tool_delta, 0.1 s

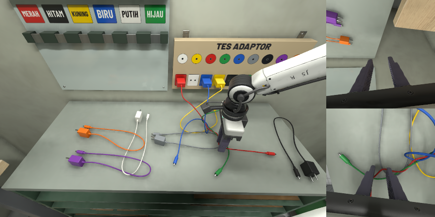R 224 472 301, 7 100 -1, 18 0 98, 30. L -469 287 214, -22 71 67, -95 0 -31, 40. Base. Head -16 43. Camera 501, 0 68 73, 100 0 0

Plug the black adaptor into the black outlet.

R498500479500500501510 L500500500 B500500500 E501500
